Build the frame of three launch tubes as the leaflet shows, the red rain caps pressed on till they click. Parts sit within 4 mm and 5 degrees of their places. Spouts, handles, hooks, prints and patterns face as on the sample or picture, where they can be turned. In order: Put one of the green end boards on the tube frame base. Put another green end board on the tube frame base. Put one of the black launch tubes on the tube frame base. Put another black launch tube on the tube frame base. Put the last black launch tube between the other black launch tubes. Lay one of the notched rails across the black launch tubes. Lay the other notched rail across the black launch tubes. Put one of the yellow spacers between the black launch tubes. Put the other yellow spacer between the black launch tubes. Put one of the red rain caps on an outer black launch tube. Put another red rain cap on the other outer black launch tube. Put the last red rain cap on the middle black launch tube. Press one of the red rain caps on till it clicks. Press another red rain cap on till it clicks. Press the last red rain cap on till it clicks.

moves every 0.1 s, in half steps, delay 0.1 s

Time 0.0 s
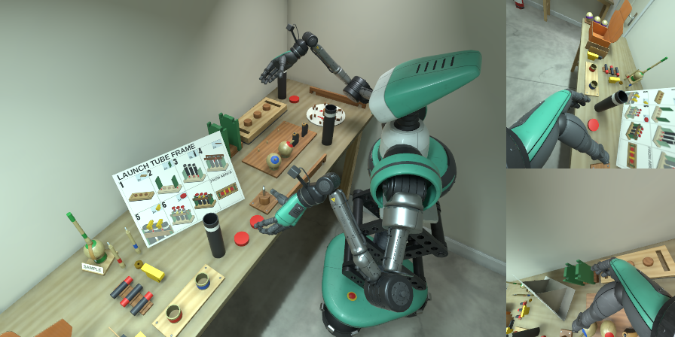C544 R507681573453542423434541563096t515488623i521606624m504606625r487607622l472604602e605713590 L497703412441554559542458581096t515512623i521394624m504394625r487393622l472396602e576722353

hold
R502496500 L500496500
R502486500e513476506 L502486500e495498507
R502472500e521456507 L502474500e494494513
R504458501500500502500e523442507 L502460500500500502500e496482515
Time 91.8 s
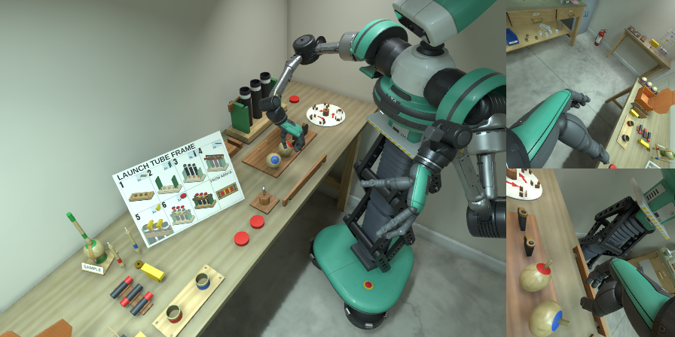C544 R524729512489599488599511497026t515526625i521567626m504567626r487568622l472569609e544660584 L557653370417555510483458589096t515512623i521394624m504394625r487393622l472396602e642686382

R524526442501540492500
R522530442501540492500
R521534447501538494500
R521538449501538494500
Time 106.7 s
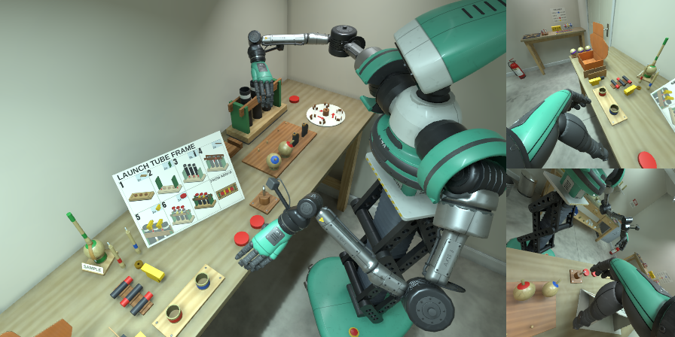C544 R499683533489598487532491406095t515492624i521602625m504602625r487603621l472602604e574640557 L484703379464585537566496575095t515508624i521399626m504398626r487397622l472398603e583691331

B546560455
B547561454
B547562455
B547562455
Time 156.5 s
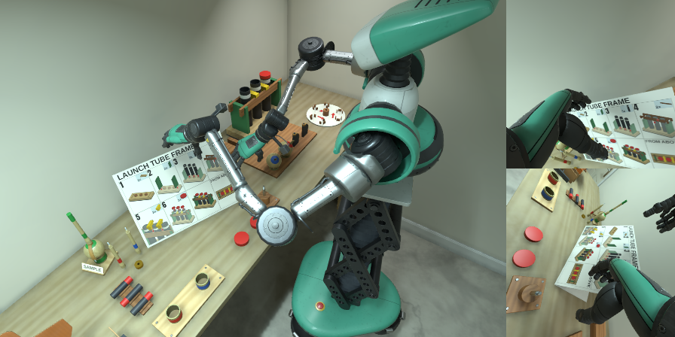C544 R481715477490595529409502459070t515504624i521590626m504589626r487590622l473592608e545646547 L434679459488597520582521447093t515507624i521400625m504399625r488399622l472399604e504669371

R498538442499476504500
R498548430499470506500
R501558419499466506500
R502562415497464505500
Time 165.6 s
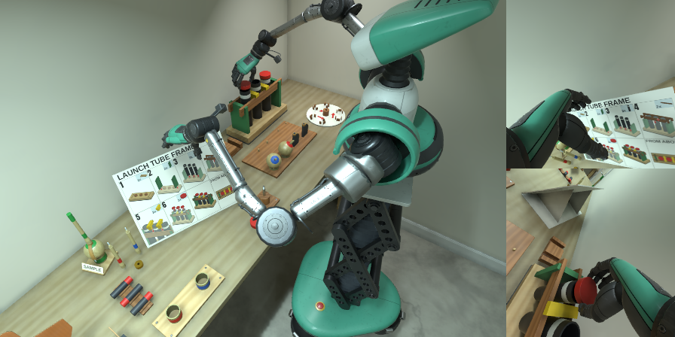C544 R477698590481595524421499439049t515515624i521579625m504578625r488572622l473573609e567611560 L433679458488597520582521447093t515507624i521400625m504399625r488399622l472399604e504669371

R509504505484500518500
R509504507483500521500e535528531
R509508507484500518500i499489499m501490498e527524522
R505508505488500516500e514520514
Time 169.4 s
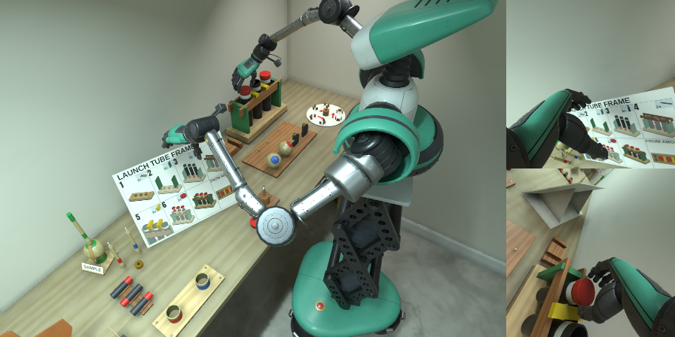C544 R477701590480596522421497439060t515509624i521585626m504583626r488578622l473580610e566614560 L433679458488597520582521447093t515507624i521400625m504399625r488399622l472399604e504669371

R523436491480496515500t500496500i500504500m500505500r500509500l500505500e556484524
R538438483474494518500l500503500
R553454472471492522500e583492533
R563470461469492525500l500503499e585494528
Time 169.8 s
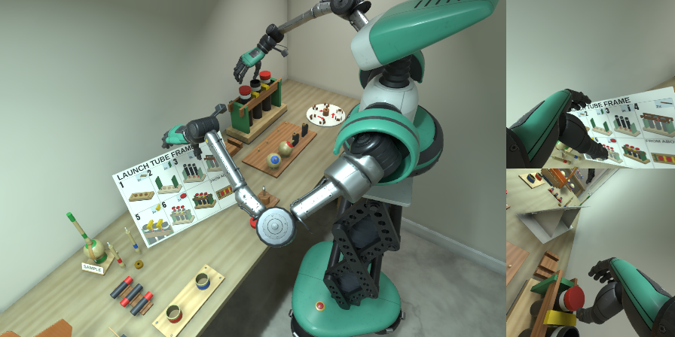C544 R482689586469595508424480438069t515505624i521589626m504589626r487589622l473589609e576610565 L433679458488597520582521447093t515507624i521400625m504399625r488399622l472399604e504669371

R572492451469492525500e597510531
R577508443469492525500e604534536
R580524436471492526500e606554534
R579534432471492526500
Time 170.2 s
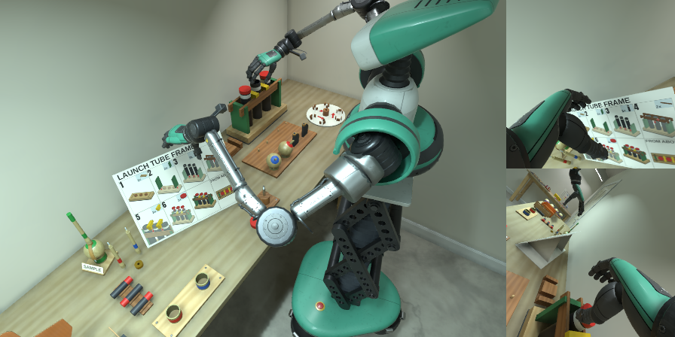C544 R498688573450585484435451442070t515504624i521589626m504589626r487590622l472591609e602615573 L433679458488597521582521447093t515507624i521400625m504399625r488399622l472399604e504669371

R574544425475492524500
R567548420479490521500
R556552411483490521500
R545554407488492518500
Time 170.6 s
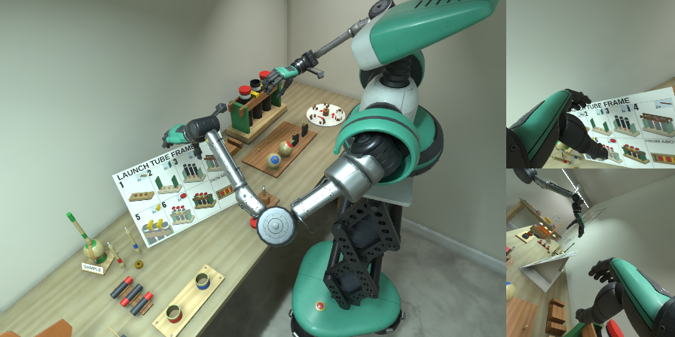C544 R510696559439573470447434446070t515504624i521589626m504589626r487590622l472591609e615627575 L433679458488597520582521447093t515507624i521400625m504399625r488399622l472399604e503669371

R533554402494492513500
R521550406497492508500
R507540424501494504500e533586487 Le500500500
R499524448502496502500e511550492
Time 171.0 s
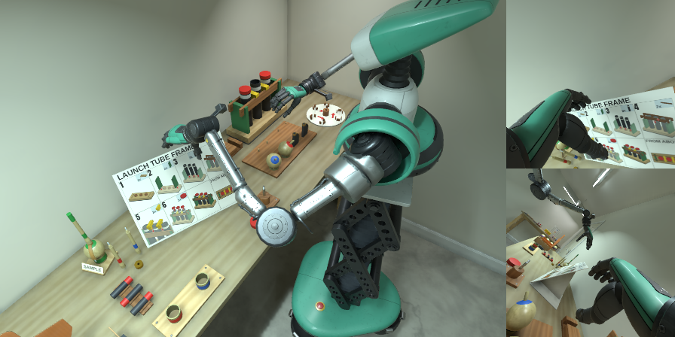C544 R516706539434566464456427447070t515504624i521589626m504589626r487590622l472591609e624643575 L433679458488597520582521447093t515507624i521400625m504399625r488399622l472399604e503669371

R494514458504496501500e492522499
R496518460504496501500e490514501
R496518458504496499500e490514501
R493520452506496499500e480514503
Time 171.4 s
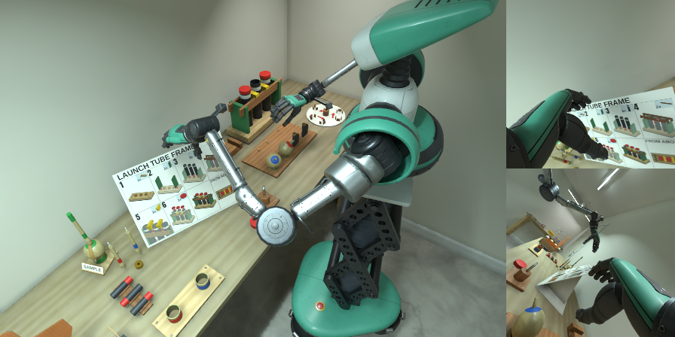C544 R515710529435567464459429443070t515504624i521589626m504589626r487590622l472591609e624652574 L433679458488597520582521447093t515507624i521400625m504399625r488399622l472399604e504670371

R488520443510494499500e476516503
R485520439512494498500e470516504
R484522432513494494500e460518504
R477524420519494491500e448516505
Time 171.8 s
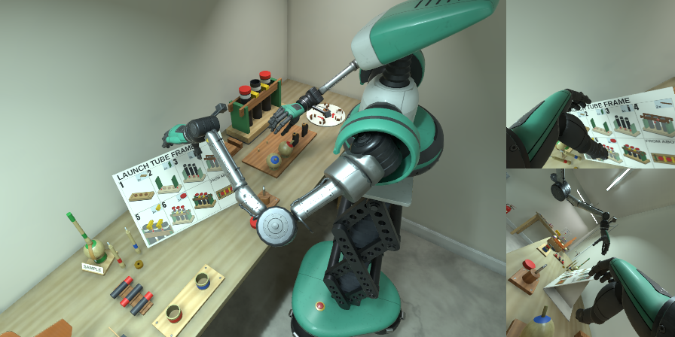C544 R512714518437569466460433438070t515504624i521589626m504589626r487590622l472591609e620655574 L433679458488597520582521447093t515507624i521400625m504399625r488399622l472399604e504669371

R471524407525492488500e430516506
R468524400528490486500e408510503
R467524398532490483500
R468520400534490483500
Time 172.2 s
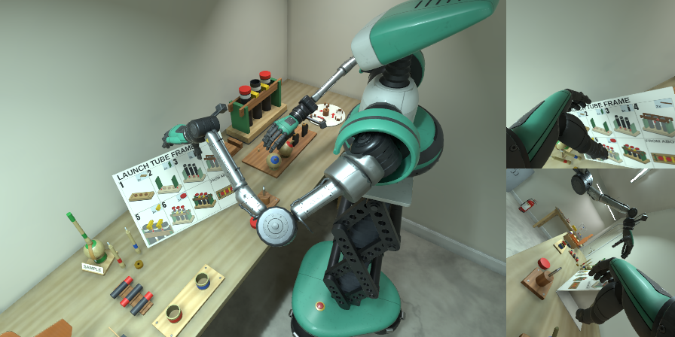C544 R506720500445580476459449425070t515504624i521589626m504589626r487590622l472591609e605658575 L433679458488597520582521447093t515507624i521400625m504399625r488399622l472399604e504669371

R468520405534490481500
R469520409533490479500e353468460
R468522414533490479500e350456440
R470524415534490481500
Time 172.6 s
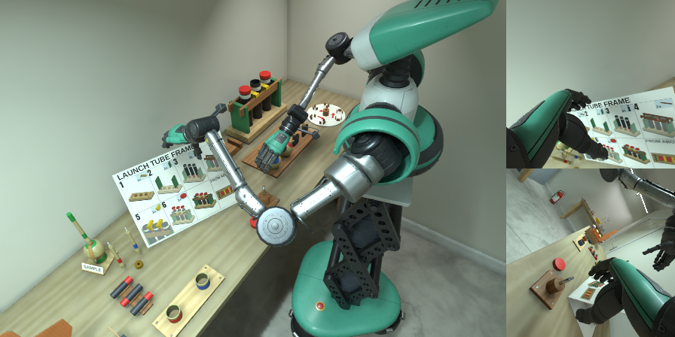C544 R500725481458591493459474413070t515504624i521589626m504589626r487590622l472591609e576654571 L433679458488597520582521447093t515507624i521400625m504399625r488399622l472399604e503669371

R470524415530492482500
R471532411524494484500
R469538409517494490500
R471552409509496495500
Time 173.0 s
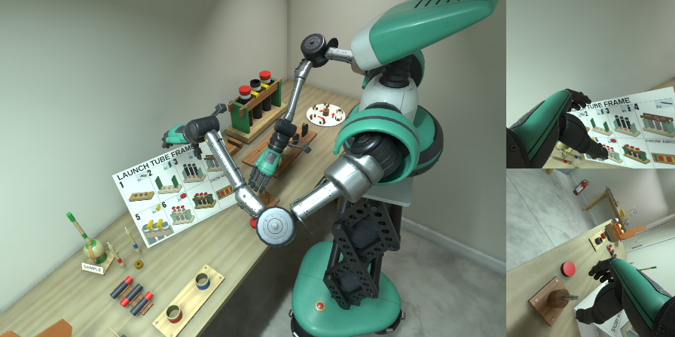C544 R494732464470595510462497408070t515504624i521589626m504589626r487590622l472591608e549646553 L433679458488597520582521447093t515507624i521400625m504399625r488399622l472399604e503669371

R474562415504498497500
R478572428
R482574444
R491566463
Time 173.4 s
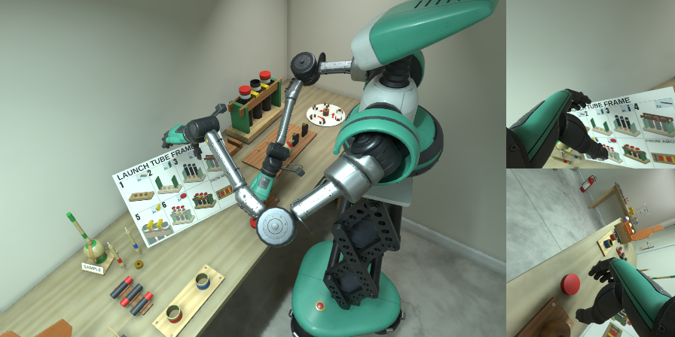C544 R488745448472595513463502407070t515504624i521589626m504589626r487590622l472591608e538654533 L433679458488597520582521447093t515507624i521400625m504399625r488399622l472399604e504669371

R495548480
R499526494
hold
hold
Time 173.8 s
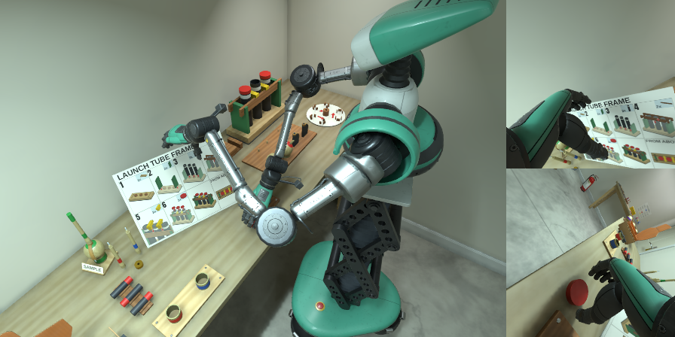C544 R487754444472595512463501407070t515504624i521589626m504589626r487590622l472591608e538662527 L433679458488597520582521447093t515507624i521400625m504399625r488399622l472399604e504669371

hold
hold
R500506500
R498516500
R498524500
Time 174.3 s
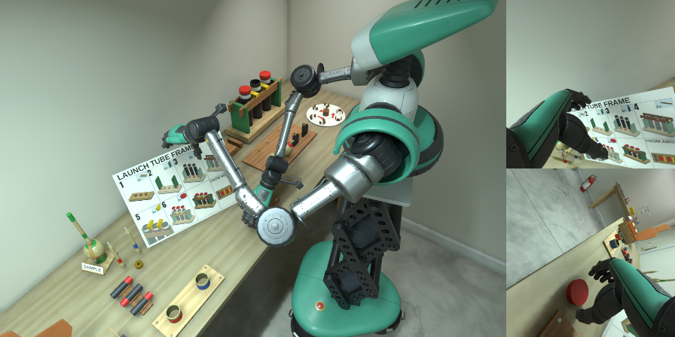C544 R487754444472595512463500407070t515504624i521589626m504589626r487590622l472591608e538663527 L433679458488597520582521447093t515507624i521400625m504399625r488399622l472399604e504669371

R498528500t500503500i500499500m500497500r500498500l500497501
R500526500t500508500i500493500m500492500r500492500l500492501
R502520500498500500500t500512500i500489500m500488500r500489500l500488500
Rt500511500i500489500m500488500r500488500l500490500
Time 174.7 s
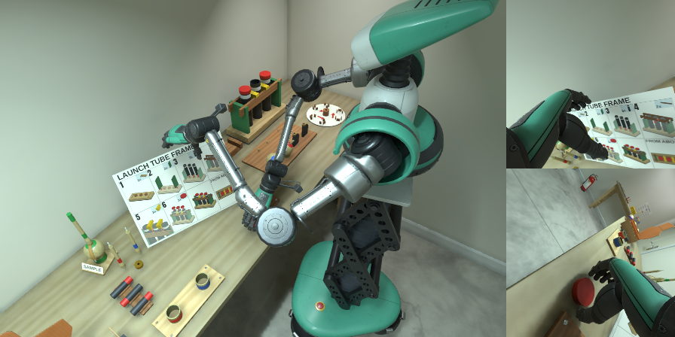C544 R487760444472595512463501407064t515507624i521587626m504586626r487587622l473587610e539667525 L433679458488597520582521447093t515507624i521400625m504399625r488399622l472399604e504669371

Rt500503500i500496500m500494500r500495500l500497499
R500502502t500499500i500500499m500499500r500496500l500498500
Rt500507499i500497499m500498499
Rt501516498i500494499m500497498
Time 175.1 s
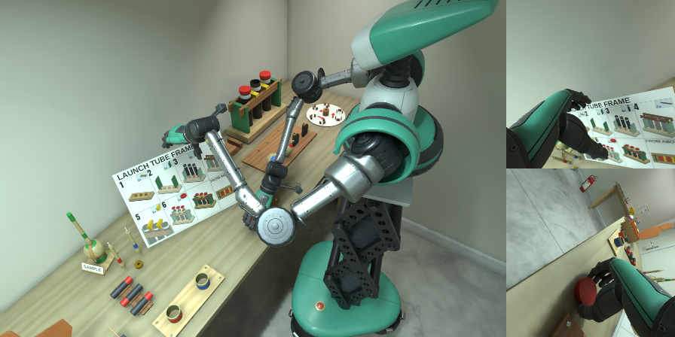C544 R487761444471595511463499407053t515512625i521581625m504579626r488576622l473578609e539668525 L433679458488597520582521447093t515507624i521400625m504399625r488399622l472399604e504669371

R500500500t501520497i500491499m500495498l500499500
R500492500t501517497m500494498
R500480502t501518497i500488499m501491499r500498500l500497500
R503458506
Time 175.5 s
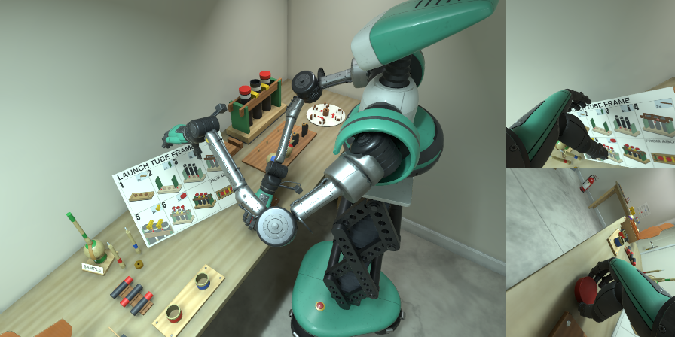C544 R487760444472595511463500407049t516516624i521580625m504579625r488575622l473577609e539668525 L433679458488597520582521447093t515507624i521400625m504399625r488399622l472399604e504669371

R508438513
R514422526t500518497
R522414539
R532420558500504502500
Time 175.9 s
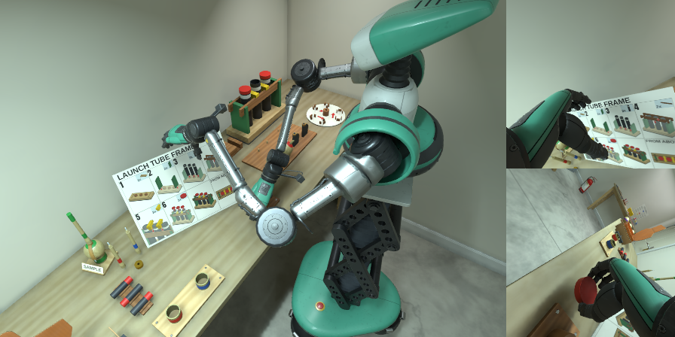C544 R489747448471595511463499407049t515515624i522580625m504579626r488573622l473574609e539660531 L433679458488597521582521447093t515507624i521400625m504399625r488399622l472399604e504669371

R541430573500508502500
R548444586499512504500
R551454592499516504500
R554466597497520506500
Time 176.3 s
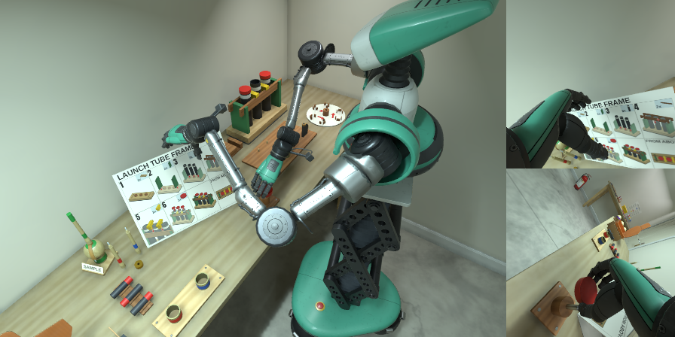C544 R497733463469594512457497410049t515515624i522580625m504579626r488573622l473574609e546651549 L433679458488597521582521447093t515507624i521400625m504399625r488399622l472399604e504669371

R554474599497522506500
R555482601497522506500
R555486601497522506500
R553488602497522505500
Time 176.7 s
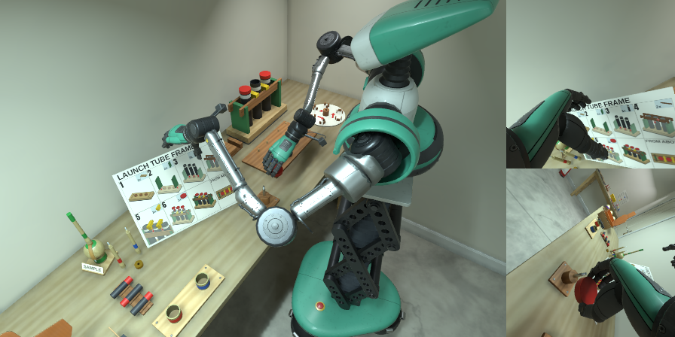C544 R508728484466593514445493417049t515515624i522580625m504579626r488573622l473574609e567650566 L433679458488597521582521447093t515507624i521400625m504399625r488399622l472399604e504669371

R551490602497522505500e650518544
R551492602497522505500t502518497i499489499e666524529
R551494606499520504500e661506514
R547492606499520504500e641478500
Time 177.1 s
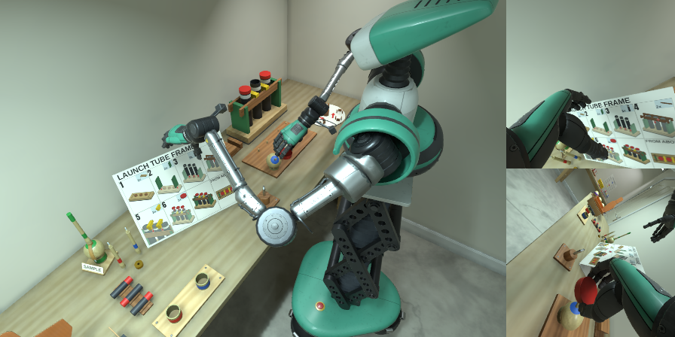C544 R519726505465592517433488427049t515515624i522580625m504579626r488573622l473574609e597653576 L433679458488597521582521447093t515507624i521400625m504399625r488399622l472399604e504669371

R545492607498520502500
R543490607496520503500
R539488608496520503500
R537488608496520501500
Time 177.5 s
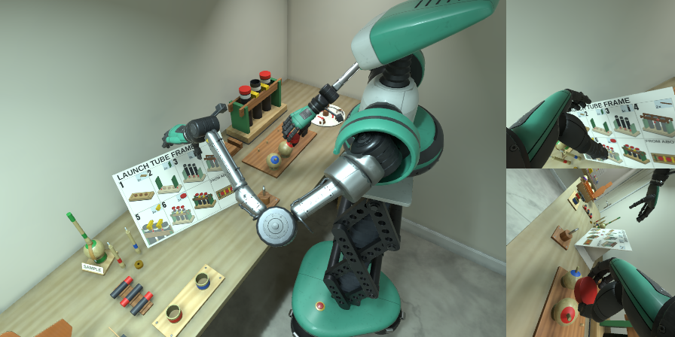C544 R528724527465592520424485437049t516515624i522580625m504579626r488573622l473574609e624646574 L433679458488597521582521447093t515507624i521400625m504399625r488399622l472399604e504669371

R533486606498518498500
R527484603498516498500
R522484598498516498500
R518482598498516498500
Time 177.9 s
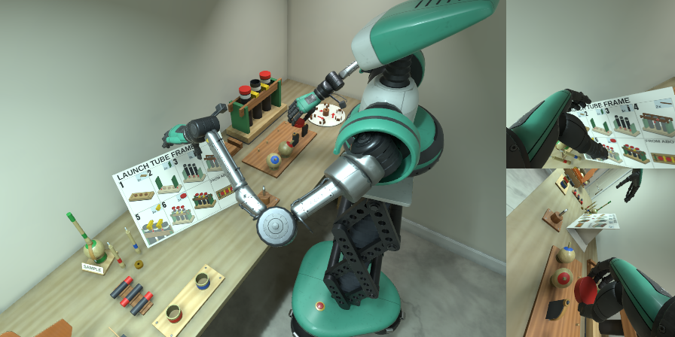C544 R535721549468592522417484447049t516515624i522580625m504579626r488573622l473574609e638635569 L433679458488597520582521447093t515507624i521400625m504399625r488399622l472399604e504669371

R513478603500516498500
R503472607500516498500
R493468608499516496500e447424497
R480464604499516494500e437434499
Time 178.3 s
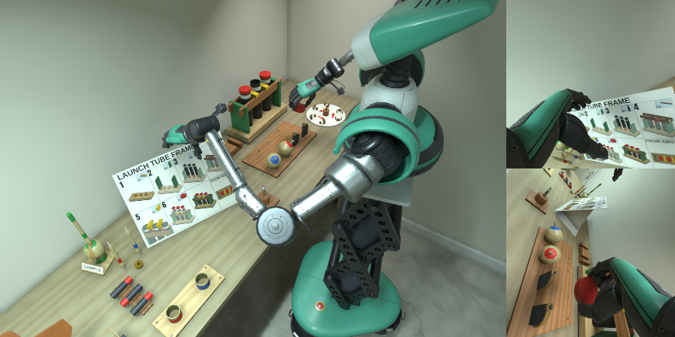C544 R537716570472593524411484458049t516515624i522580625m504579626r488573622l473574609e634619567 L433679458488597520582521447093t515507624i521400625m504399625r488399622l472399604e504669371

R466460600499514494500
R448456590499514494500
R433456580501514494500
R419454568501516494500
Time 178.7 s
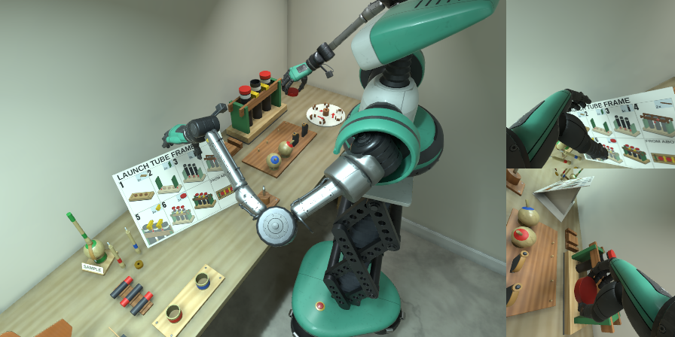C544 R530708590479594526406488467049t516515624i522580625m504579626r488573622l473574609e619606567 L433679458488597520582521447093t515507624i521400625m504399625r488399622l472399604e504669371

R409454555501516494500
R401458544501514494500
R396462535503514494500
R397470527503512494500e388498465
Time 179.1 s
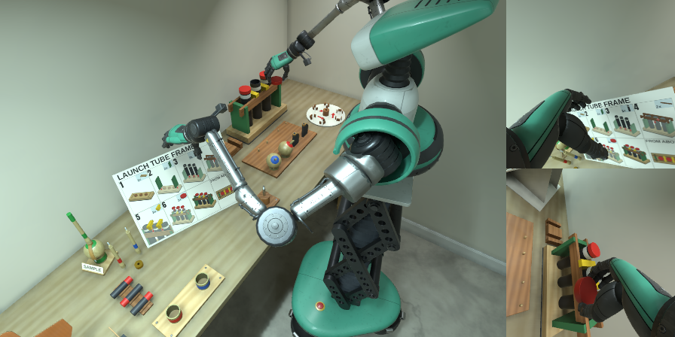C544 R511699601487595527403493477049t516515624i522580625m504579626r488573622l473574609e595598563 L433679458488597520582521447093t515507624i521400625m504399625r488399622l472399604e504669371

R400482520503512494500e415520482
R418496518503512494500e445534500
R439504515503510495500e467534507
R465506511e483526508
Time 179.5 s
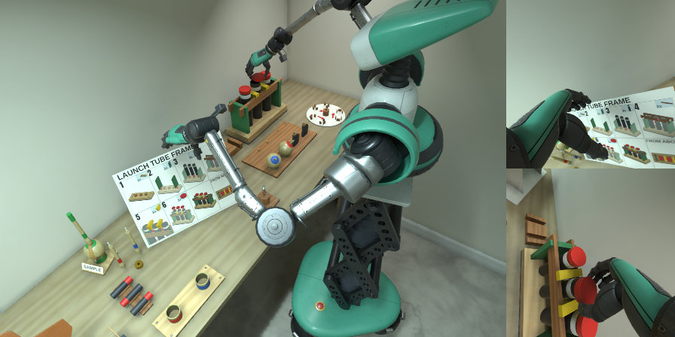C544 R492697605495595529401499485049t516515624i522580625m504579626r488573622l473574609e575601559 L433679458488597520582521447093t515507624i521400625m504399625r488399622l472399604e504669371

R487502506502504500500e495512505
Re503502504
hold
hold
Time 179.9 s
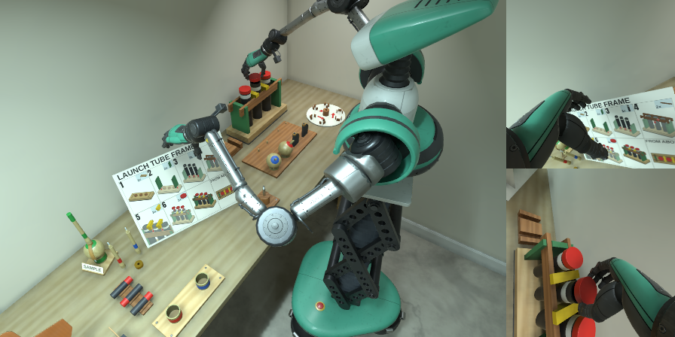C544 R489698606496595530401500487049t516515624i522580625m504579626r488573622l473574609e572604559 L433679458488597520582521447093t515507624i521400625m504399625r488399622l472399604e504669371

Rt500518497i499489499m500491498
hold
hold
R504502501499500508500
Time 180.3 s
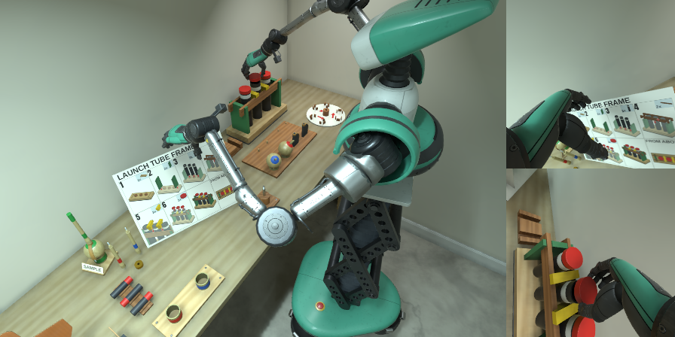C544 R489698606496595530401500487049t516515624i521580625m504579626r488573622l473574609e573604560 L433679458488597520582521447093t515507624i521400625m504399625r488399622l472399604e504669371

R508504503496500517500
R513506504493498523500e563530544
R513506504494498527500e573542548
R512510502495500525500e569546543
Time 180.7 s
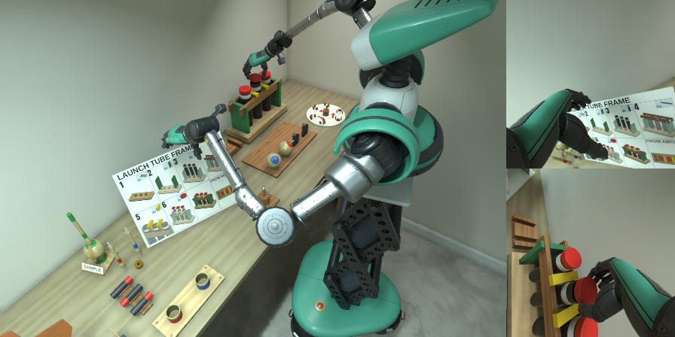C544 R490698606484595527402488486049t516515624i521580625m504579626r488573622l473574609e580608565 L433679458488597521582521447093t515507624i521400625m504399625r488399622l472399604e504669371

R508510501497500519500
R504512501497500510500
R500514500
R496510499
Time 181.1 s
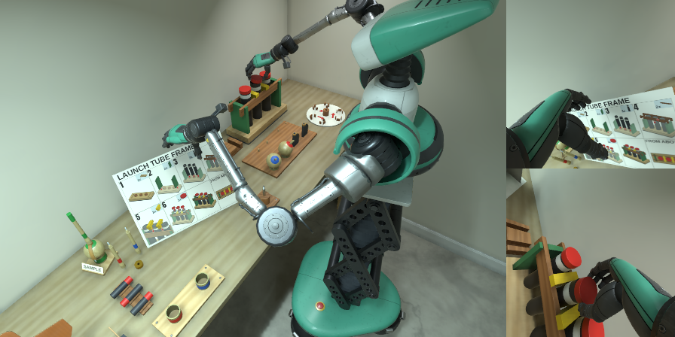C544 R491701607473593526404476487049t516515624i521580625m504579626r488573622l473574609e591616572 L433679458488597520582521447093t515507624i521400625m504399625r488399622l472399604e504669371

R495506497
R494502499500500498500e483492494
R494500499499500496500e474484489
R492500499503500490500e456472478
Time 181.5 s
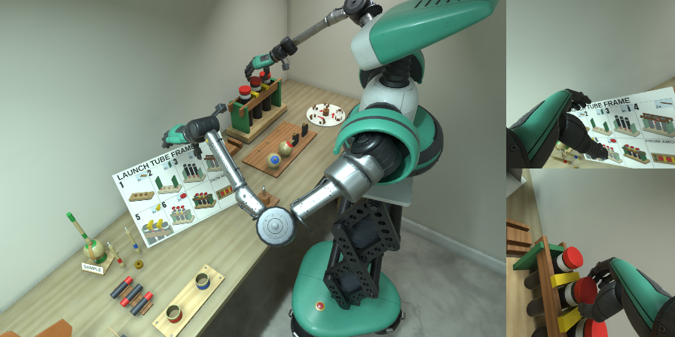C544 R489702606474593525404477487049t516515624i521580625m504579626r488573622l473574609e590617572 L433679458488597520582521447093t515507624i521400625m504399625r488399622l472399604e503669371

R494502499504500483500
R492502499503500477500
R492500499503500477500
R496504499503500481500
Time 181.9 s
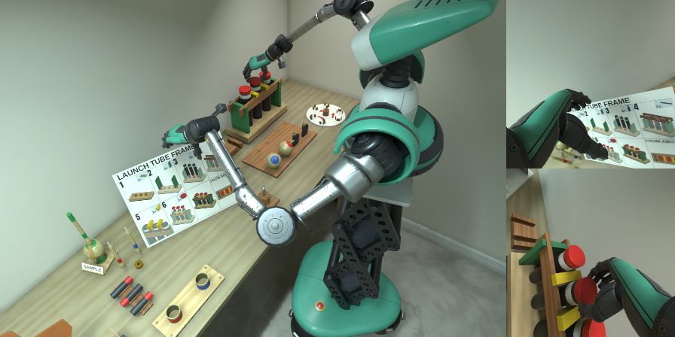C544 R489703606486595527401489487049t516515624i521580625m504579626r488573622l473574609e579611566 L433679458488597520582521447093t515507624i521400625m504399625r488399622l472399604e503669371

R500504500502500488500
R502504502
R504506499
hold
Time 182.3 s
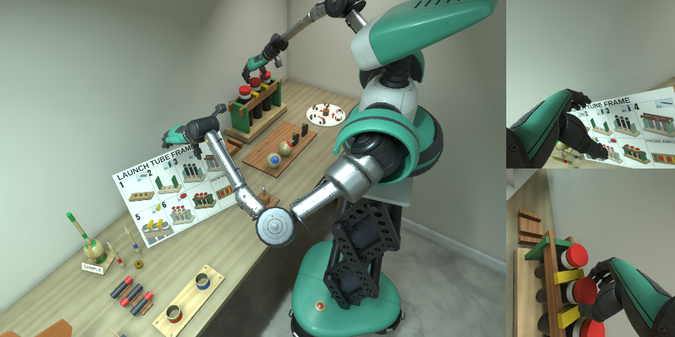C544 R489704606493596528401497486049t516515624i521580625m504579626r488573622l473574609e571608561 L433679458488597520582521447093t515507624i521400625m504399625r488399622l472399604e503669371

hold
hold
hold
hold
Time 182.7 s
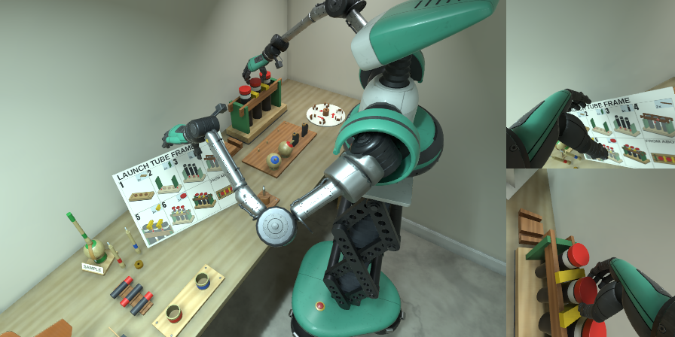C544 R489704606493596528401497486049t515515624i521580625m504579626r488573622l473574609e571608561 L433679458488597520582521447093t515507624i521400625m504399625r488399622l472399604e504669371

Rt499518497m501491498
hold
hold
R500500502
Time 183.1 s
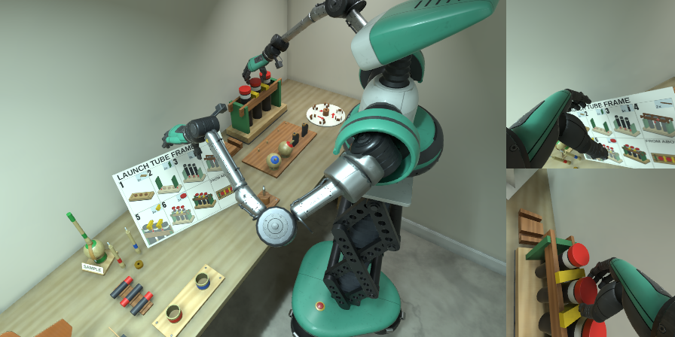C544 R489704606493596528401497486049t514515624i521580625m504579626r488573622l473574609e571608561 L433679458488597520582521447093t515507624i521400625m504399625r488399622l472399604e504669371

R500500502498500500500
R500502500496500503500
R502502500t501514498i499492499m501493498
R502502500498500500500t500505500i500497500m500498500
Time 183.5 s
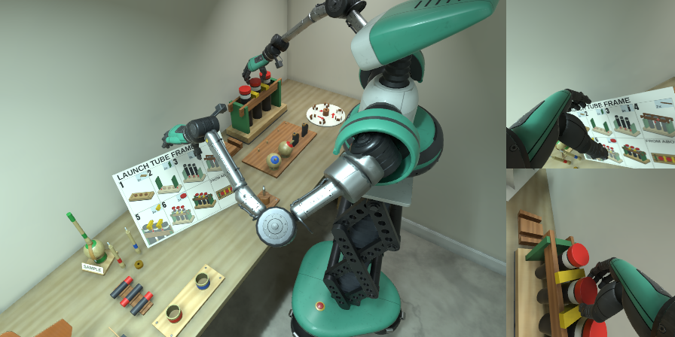C544 R489704606492596527401495487049t514515624i521580625m504579626r488573622l473574609e571609561 L433679458488597520582521447093t515507624i521400625m504399625r488399622l472399604e504669371

R500504502t500499500i500501500m500501500r500501500l500501500
R500504500i500502500m500501500r500502500l500502500
R500502500t501499500i500502500m500502500r500503500l500503500
R500490500t501498500i500502500m500502500r500503500l500503500
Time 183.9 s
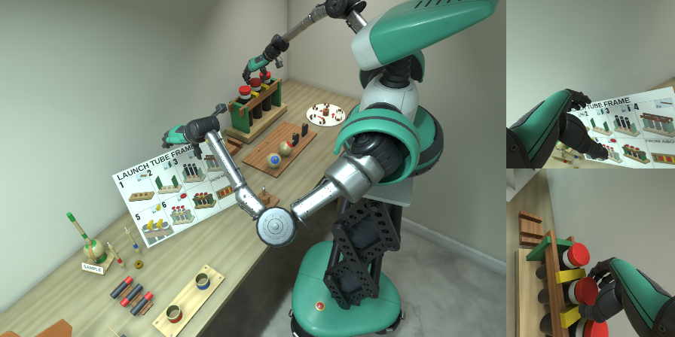C544 R489705606492596526401496487053t514513624i521582626m504581626r488574622l473576609e571609562 L433679458488597520582521447093t515507624i521400625m504399625r488399622l472399604e504669371

R500478502498498502500t501494500i500505500m500505500r500507500l500507500
R505470503497498505500t500494500i500506500m500505500r500511500l500509500
R509470507495498509500t501505500i500497500m500496499r500495500l500499500
R512474510492498513500t501507500i500496500m500495499r500495499l500496500
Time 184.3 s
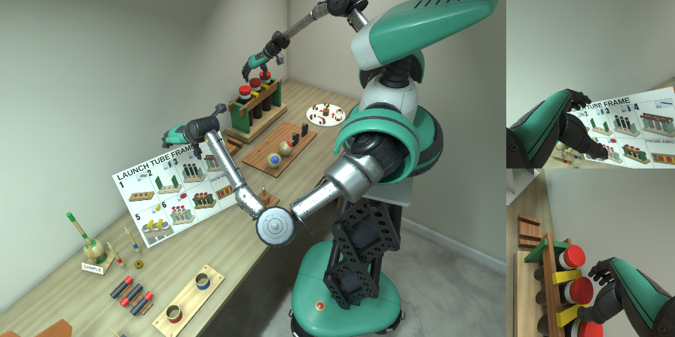C544 R489700607489596524401492485061t515509624i521586626m504585626r487582622l473583609e575607562 L433679458488597520582521447093t515507624i521400625m504399625r488399622l472399604e503669371

R514480514488498518500m500495500l500496500
R517484518486498518500t500505500i500495500m500495500r500495500l500496500
R519486522484498516500m500495500l500496500
R520486525484502514500t500504500i500495500m500495500r500495500l500496500
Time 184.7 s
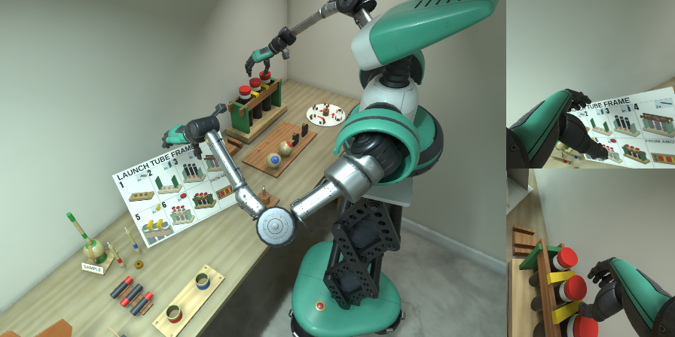C544 R492697609478596516403481485047t515517624i521580626m504578625r487574622l473577609e582609567 L433679458488597520582521447093t515507624i521400625m504399625r488399622l472399604e503669371

R520488529483504508500t500504500i500495500m500495500r500495500l500496500
R520490529484508500500t500504500i500494500m500495500r500495500l500496500
R518492528485510492500t500504500i500494500m500495500r500495500l500496500
R516496524488512488500t500504500i500494500m500495500r500495500l500496500
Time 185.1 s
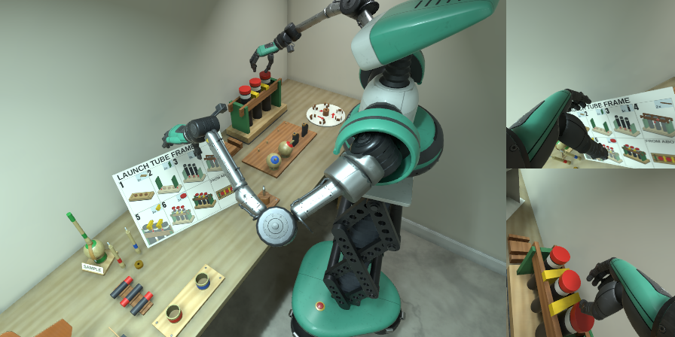C544 R496694615475597506403475492036t515521624i521573626m504572625r487568622l473572609e586613569 L433679458488597520582521447093t515507624i521400625m504399625r488399622l472399604e504669371

R511500523492514483500t500504500i500494500m500495500r500495500l500495500
R509502519495514480500t499504500i500494500m500495500r500495500l500495500
R506502517495514480500t499504500i500494500m500495500r500495500l500495500
R506502515497514482500t500505500i500494500m500495500r500495500l500495500
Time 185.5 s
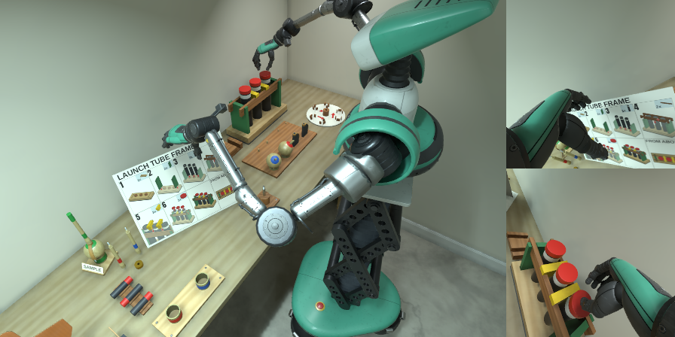C544 R499695619487599502401487502025t515526624i521566626m504565625r487561622l473566609e579611566 L433679458488597520582521447093t515507624i521400625m504399625r488399622l472399604e504669371

R506502513497514482500t500505500i500494500m500495500r500495500l500495500
R503502510498510486500t500505500i500494500m500495500r500494500l500495500
R503502506499506490500t500505500i500494500m500495500r500494500l500494500
R503502504499504494500t500505500i500493500m500495500r500495500l500494500
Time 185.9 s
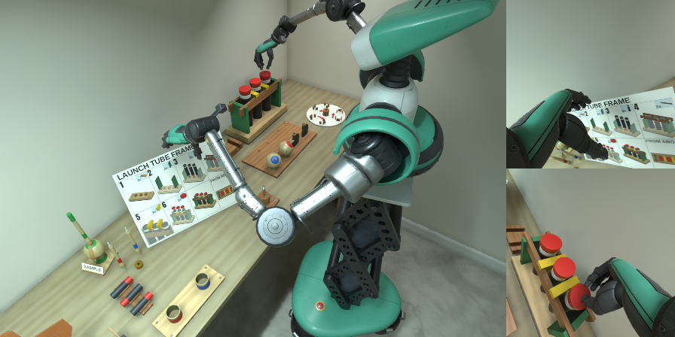C544 R500695622498600500401498511012t515532624i521559626m504559625r487555622l473560609e572611563 L433679458488597520582521447093t515507624i521400625m504399625r488399622l472399604e503669371

Rt500505500i500493500m500495500l500494500
Rt500505500m500494500
Rt500505500
Rt500505500
